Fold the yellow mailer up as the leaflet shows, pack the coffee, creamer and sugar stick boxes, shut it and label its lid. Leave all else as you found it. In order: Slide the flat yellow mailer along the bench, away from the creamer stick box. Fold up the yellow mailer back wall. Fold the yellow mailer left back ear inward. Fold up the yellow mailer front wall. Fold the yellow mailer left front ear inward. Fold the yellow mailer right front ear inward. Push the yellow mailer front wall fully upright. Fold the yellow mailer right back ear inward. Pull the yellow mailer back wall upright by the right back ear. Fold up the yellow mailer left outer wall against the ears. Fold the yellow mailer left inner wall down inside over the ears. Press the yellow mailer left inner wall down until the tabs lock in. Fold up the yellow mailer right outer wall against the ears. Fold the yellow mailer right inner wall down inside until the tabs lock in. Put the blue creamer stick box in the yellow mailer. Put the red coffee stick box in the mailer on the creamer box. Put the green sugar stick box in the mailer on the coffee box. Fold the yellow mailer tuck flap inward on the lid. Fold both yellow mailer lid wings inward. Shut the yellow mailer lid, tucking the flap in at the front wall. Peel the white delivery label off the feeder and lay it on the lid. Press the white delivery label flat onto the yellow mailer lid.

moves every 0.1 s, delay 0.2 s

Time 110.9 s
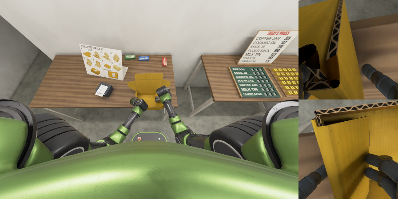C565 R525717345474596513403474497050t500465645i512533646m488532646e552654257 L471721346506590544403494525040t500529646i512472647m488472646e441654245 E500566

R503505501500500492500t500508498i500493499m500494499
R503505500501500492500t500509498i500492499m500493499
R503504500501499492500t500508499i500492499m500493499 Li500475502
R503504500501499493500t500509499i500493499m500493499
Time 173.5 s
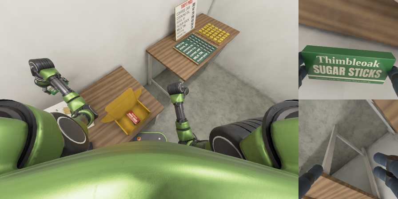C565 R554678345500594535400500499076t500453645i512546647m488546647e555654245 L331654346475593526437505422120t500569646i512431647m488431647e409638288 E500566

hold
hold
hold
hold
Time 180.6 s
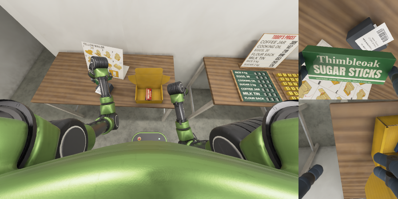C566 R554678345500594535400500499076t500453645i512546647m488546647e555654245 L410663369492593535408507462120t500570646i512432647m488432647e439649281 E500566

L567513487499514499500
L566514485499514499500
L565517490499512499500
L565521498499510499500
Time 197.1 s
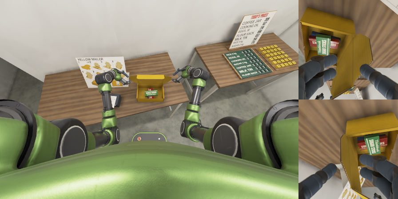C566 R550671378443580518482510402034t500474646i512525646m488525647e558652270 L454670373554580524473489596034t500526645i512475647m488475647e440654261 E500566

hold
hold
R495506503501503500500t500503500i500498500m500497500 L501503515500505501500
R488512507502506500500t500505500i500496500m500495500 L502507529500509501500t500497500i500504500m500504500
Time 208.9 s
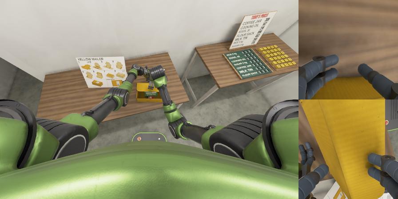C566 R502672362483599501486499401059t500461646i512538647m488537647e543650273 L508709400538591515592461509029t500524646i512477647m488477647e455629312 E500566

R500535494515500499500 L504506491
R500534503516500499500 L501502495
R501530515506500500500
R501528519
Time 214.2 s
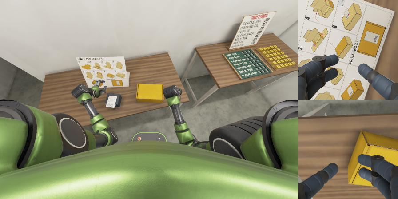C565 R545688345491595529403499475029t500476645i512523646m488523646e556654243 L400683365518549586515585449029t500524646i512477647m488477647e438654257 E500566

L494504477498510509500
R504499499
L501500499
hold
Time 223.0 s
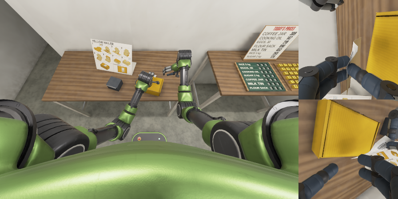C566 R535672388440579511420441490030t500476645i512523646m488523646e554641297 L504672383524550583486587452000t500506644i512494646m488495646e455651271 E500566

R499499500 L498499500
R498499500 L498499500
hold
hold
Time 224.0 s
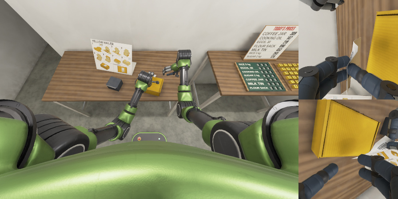C566 R534672388440579511420441490030t500476645i512523646m488523646e554641297 L503672384524550583486587452000t500506644i512494646m488495646e455651271 E500566

R471518508 L497532497
R470518508 L498525496
R471518508500500500500 L498522494
R471518507 L498521492498500500500
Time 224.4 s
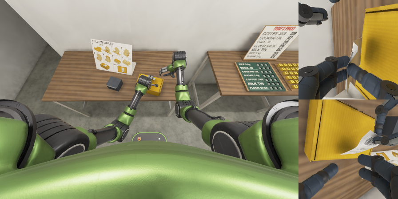C566 R527678391440579511420441490030t500476645i512523646m488523646e551640298 L503683383525550583485587452000t500506644i512494646m488495646e453652268 E500566

R470517506 L497520490496500501500
R469517506 L497519491494500502500
R469516506 L497520491493500502500
R469516506501501499500 L498520492492500502500
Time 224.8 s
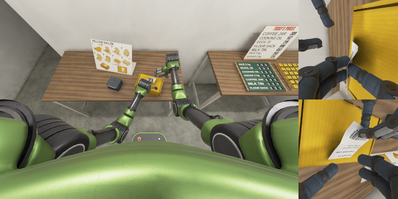C566 R517684393440579511420441490030t500476645i512523646m488523646e547639300 L502691381525552582485586451000t500506644i512494646m488495646e452652266 E500566

R471517505 L498520493492500502500
R477519503 L499514495
R486523501501500500500 L499507497497500501500
R493524500
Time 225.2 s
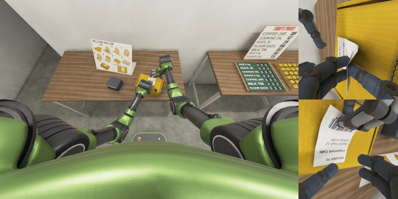C566 R506690396441580511419442490030t500476645i512523646m488523646e543636303 L501698378523559577483581443000t500506644i512494646m488495646e453652267 E500566

R498523499
R500522499
R500521499
R500515499
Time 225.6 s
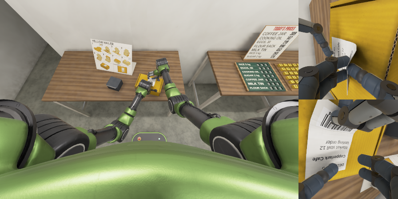C566 R503699397441580512419442490030t500476645i512523646m488523646e541635304 L501700378523561576483579441000t500506644i512494646m488495646e453652268 E500566

Rt500494502 Lt500484492i500518490m500517491
Rt500490503 Lt500481490i500520489m500519490
Rt500487504 Lt500478487i500522487m500521488
Rt500485505 Lt500477486i500523486m500522487
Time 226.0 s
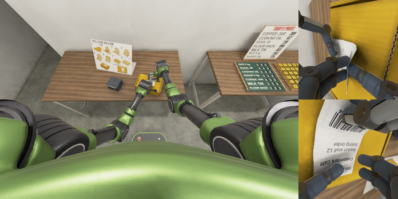C565 R503703398441580513419442489021t500485642i512523646m488523646e541634306 L501700379522561576482579441000t500506644i512495646m488495646e453652269 E500566

Rt500483506 Lt500482490i500519489m500518490
Rt500481506 Lt500491496i500510496m500509496
Rt500479506 Lt500500501i500500501m500500501
Rt500478506 Lt500501500i500498500m500499500
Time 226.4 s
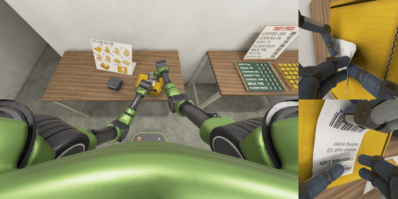C565 R503703398441580513419442490021t500485642i512523646m488523646e541634306 L501700379523561576482579441000t500506644i512495646m488495646e453652269 E500566

Rt500477506 Lt500503500i500497500m500497500
Rt500475505 Lt500504499i500496499m500496499
Rt500474505 Lt500509500i500491500m500491500
Rt500473505 Lt500511500m500491500
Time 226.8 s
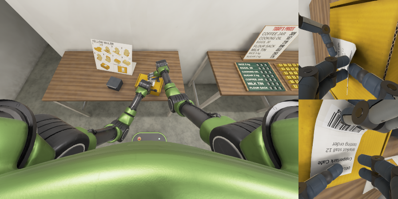C565 R503702398441580513419442489023t500483643i512523646m488523646e541634306 L501700379523561576482579441000t500508644i512493646m488493646e453652270 E500566

Rt500472505 Lt500511501
Rt500471505 Lt500508501i500497500
Rt500470505 Lt500505501
Rt500469504 L499500499495500502500m500499501
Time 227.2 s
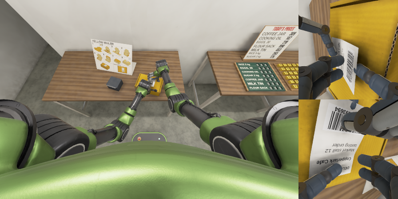C565 R503702398441580513419442490024t500482644i512523646m488523646e541634307 L501700379523561576482579441016t500519645i512485646m488485646e453652270 E500566

Rt500469504 L499499499487500504500
Rt500468504 L499499497483500505500t500500501
L497499492487500504500
Rt500467503 L496500487t500499500
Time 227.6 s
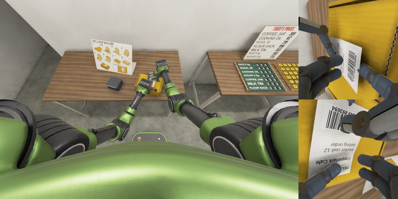C565 R503701398441580513419442490025t500481644i512523646m488523646e541634307 L501700379522565573481576437022t500523646i512484646m488483647e455651272 E500566

Rt500466503 L495500483497500501500
Rt500465503 L494500480
L493498480t500501500
Rt500465503 L495499488t500498500
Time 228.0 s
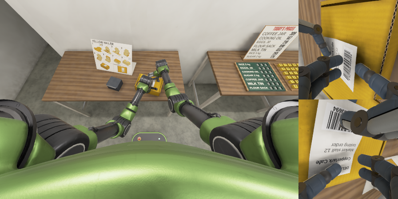C565 R502701398441580512419442490025t500481644i512523646m488523646e540634306 L500701376519573565479568430018t500519646i512484646m488483647e456650275 E500566

L498500495
hold
hold
hold
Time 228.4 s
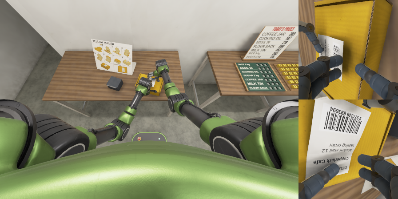C565 R503701399441580513419442489028t500478644i512523646m488523646e541634307 L499700372519574564479567429018t500519646i512484646m488483647e454651271 E500566

hold
hold
hold
L502501502
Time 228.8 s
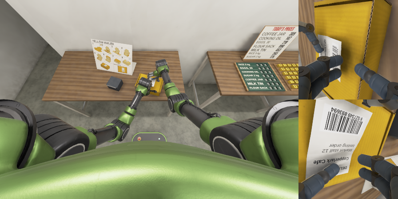C565 R502701399441580513419442489028t500478644i512523646m488523646e541634307 L499700371519574564479567429018t500518646i512484646m488483647e454652271 E500566

L502502503
hold
hold
hold
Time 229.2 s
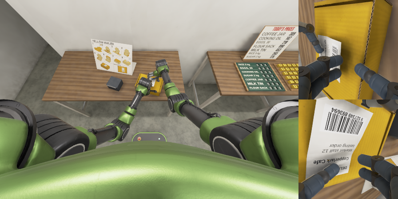C565 R502701399441580513419442489028t500478644i512523646m488523646e541634307 L499700372519574564479567429018t500518646i512484646m488483647e454651271 E500566

R502506497 L493483496505500498500t500504500i500496501m500496500
R502498497 L484467493510500497500t500512500i500487501m500488500
R501490498 L468461498510499497500t500515500i500484501m500485500
R500485498 L456465508i500487500
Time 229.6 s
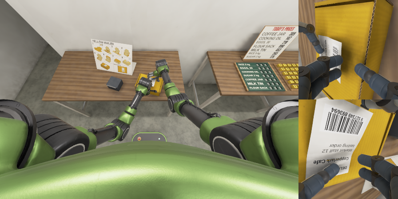C565 R502701398441580513419442489028t500477645i512523646m488523646e541634307 L499699372520573565479568430019t500519646i512483646m488482647e454652270 E500566

R491488499t500477500 L448469515
R482494499501500500500t500488499 L446473517501501501500t500501499i500498499m500498499
R483508500t500498500 L450478510500505504500t500506500i500494500m500494500
R488520498t500508500 L457485500499509508500t500506500m500494500
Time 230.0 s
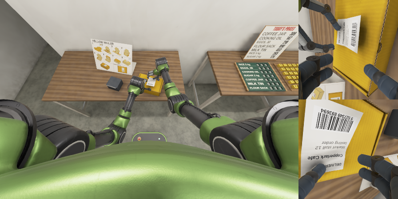C565 R501696397441580512419442490052t500454648i512523646m488523646e541635305 L485686372521567571481574436048t500533646i512468647m488468647e449653264 E500566

R495523497t500512500 L466493488498514513500i500495500
Rt500512500 L473500480497518518500
R496505496t500508500 L477504476496521520500
R499491496t500504501 L478505475495522521500
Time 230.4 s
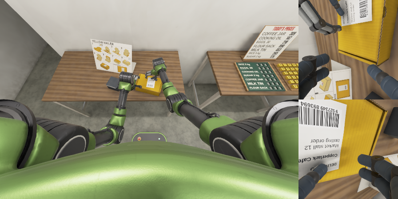C565 R497698399442581514418443489043t500462647i512523646m488523646e538634306 L470680374523569569470572438058t500538646i512463647m488463647e447653265 E500566

R515486493t500502501 L478504474495522521500
R532487489t500504500 L479504472495522521500
R534502488 L480503471494522520500
R523515491t500503499 L481503471493522521500
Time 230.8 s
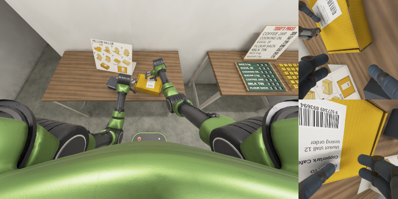C566 R498697397442580513419443489033t500472647i512523646m488523646e539635304 L462682364522578559439558446060t500539646i512462647m488462647e446654259 E500566

R511519496 L481503473493522521500
L480504474493522521500
R501497500 L479504474493522520500
R497486497501500499500t500497500 L479505473493522520500
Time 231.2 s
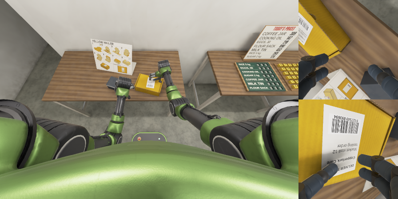C565 R507700394441580513419442489029t500476646i512523646m488523646e543638301 L454683355516586548415536463060t500539646i512462647m488462647e444654254 E500566

R487482487505501498500t500496500 L480504473493522520500
R477486477509503498500t500499500 L481504473494521519500
R476502475509503498500 L487502481496515514500
R482514481507502499500 L493501489
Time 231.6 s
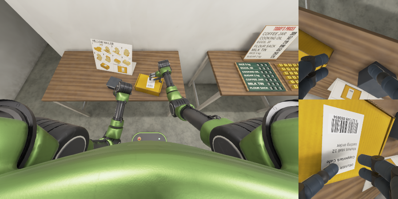C566 R506698393442580514419443489030t500476645i512523646m488523646e543639298 L447685346506593537402512485060t500539646i512462647m488462647e443654246 E500566

R491519490
R497515497
R500500500
R500488496501501500500
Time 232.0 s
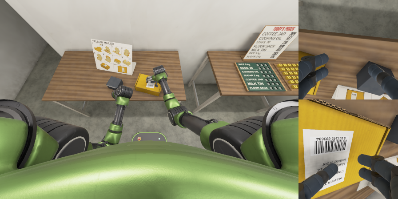C565 R499700387444580523417446486030t500476645i512523646m488523646e542644290 L444686342499594534400500498060t500539646i512462647m488462647e442654242 E500566

R503483483504502499500t500497501
R506485469508503497500
R507500465509503497500
R506512472507502498500
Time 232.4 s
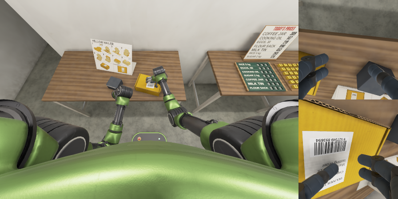C566 R499698385444579525417446486029t500476645i512523646m488523646e542646286 L444686341499594533400500498060t500539646i512462647m488462647e442654241 E500566

R504519484504501499500
R502516494
R501503498
R498490499
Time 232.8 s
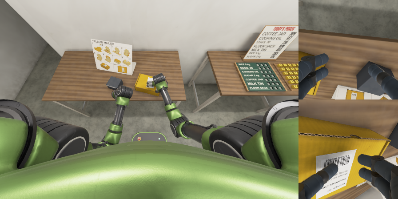C565 R502700377448578533415450484030t500476645i512523646m488523646e545651274 L444686342499594534400500498060t500539646i512462647m488462647e442654242 E500566

R486483503
R474482507
R470495508
R474510506
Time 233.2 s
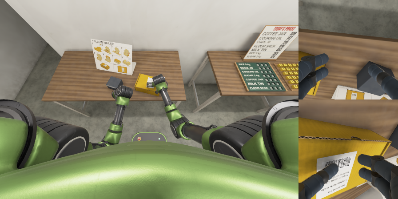C566 R501699376448578534415450484029t500476645i512523646m488523646e545651274 L444686341499594533400500498060t500539646i512462647m488462647e442654241 E500566

R484518504
R493515501
R499501500
R503487498t500494500i500505500m500505500
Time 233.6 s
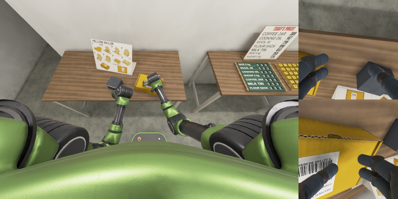C566 R492700379448579533415450484030t500476645i512523646m488523646e541649278 L444686341499594533400500498060t500539646i512462647m488462647e442654241 E500566

R513474497499500501500t500483500i500513500m500513500
R526465497t500484500i500515500m500514500
R542464495498499501500t500490500
R553465494497499501500
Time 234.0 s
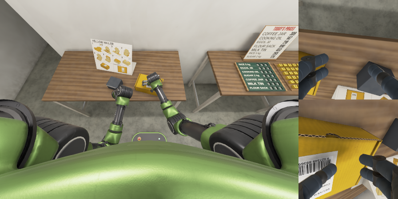C566 R492698379448578533415450484039t500471645i512527646m488527646e541649278 L444686341499594533400500498060t500539646i512462647m488462647e442654241 E500566

R561467494496498501500
R563469494496499501500
R563469494496499501500
R558471494497499501500
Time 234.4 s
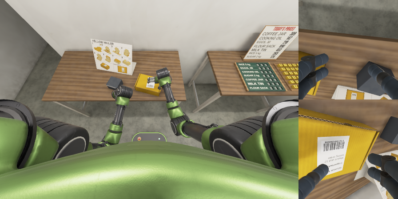C565 R508686377446579530416449484059t500461645i512538646m488537646e547650276 L444686341499594533400500498060t500539646i512462647m488462647e442654242 E500566

R541479495
R521489496499499500500
R506496498
hold
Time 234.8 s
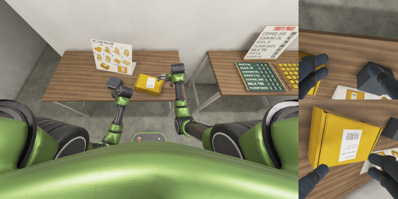C566 R528676376445579527417447485059t500461645i512538646m488537646e552650276 L444686341499594533400500498060t500539646i512462647m488462647e442654241 E500566

hold
hold
hold
hold
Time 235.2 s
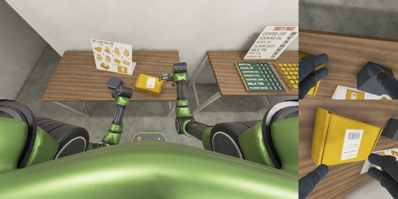C566 R530675375445579526417447485059t500461645i512538646m488537646e552650277 L444686341499594533400500498060t500539646i512462647m488462647e442654241 E500566

L500499497
L500498497
hold
hold
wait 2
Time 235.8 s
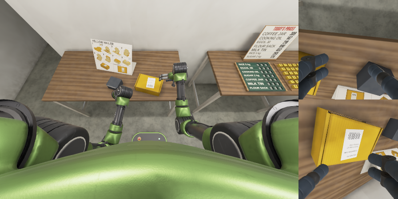C565 R530675375445579526417447485059t500461645i512538646m488537646e552650277 L444686341499594533400500498060t500539646i512462647m488462647e442654241 E500566

hold
hold
hold
hold
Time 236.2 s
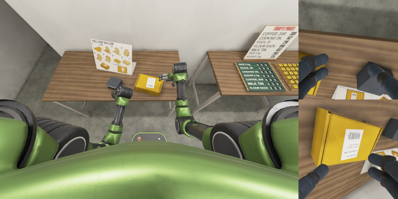C566 R530675375445579526417447485059t500461645i512538646m488537646e552650277 L444686341499594533400500498060t500539646i512462647m488462647e442654241 E500566

hold
hold
hold
hold
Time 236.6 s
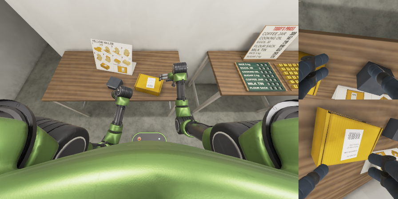C565 R530675375445579526417447485059t500461645i512538646m488537646e552650277 L444686341499594533400500498060t500539646i512462647m488462647e442654241 E500566

done
